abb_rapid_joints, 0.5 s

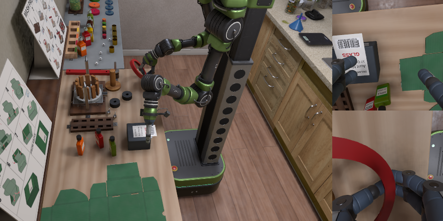R joints -20 -35 127 -24 -43 -150, 354 -166 37, 24 0 -97, -97 -1 -24, 0, tips 0 -4 140, 12 9 144, -12 10 145. L joints 25 2 126 -32 -101 -139, 407 434 177, 0 0 -100, 18 98 0, 90, tips 0 54 146, 12 -53 147, -12 -52 146. Torso joints 687. Base. Camera 555 1306 1170, -17 -70 -69, -98 16 9
T_ROB_R: MoveAbsJ [-20.0,-34.8,127.2,-23.8,-42.6,-150.3], vmax, fine, tool0;
T_ROB_R: g_MoveTo 0.0;
T_ROB_R: Set_thumb [0.0,-4.0,140.2];
T_ROB_R: Set_index [11.5,9.5,144.4];
T_ROB_R: Set_middle [-11.5,9.7,144.8];
T_ROB_L: MoveAbsJ [24.7,2.3,126.4,-32.4,-100.9,-139.1], vmax, fine, tool0;
T_ROB_L: g_MoveTo 89.6;
T_ROB_L: Set_thumb [0.0,54.2,145.6];
T_ROB_L: Set_index [11.5,-52.6,146.9];
T_ROB_L: Set_middle [-11.5,-52.5,146.5];
Set_torso [687.3];
Set_base [0.0,0.0,0.0];

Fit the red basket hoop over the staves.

T_ROB_R: MoveAbsJ [-20.0,-34.9,126.8,-24.6,-42.0,-149.3], vmax, fine, tool0;
T_ROB_R: Set_thumb [0.0,8.8,133.6];
T_ROB_R: Set_index [11.5,-7.7,135.7];
T_ROB_R: Set_middle [-11.5,-9.3,135.0];
T_ROB_L: g_MoveTo 90.3;
T_ROB_L: Set_thumb [0.0,54.5,145.5];
T_ROB_L: Set_index [11.5,-52.4,146.7];
T_ROB_L: Set_middle [-11.5,-53.5,146.2];
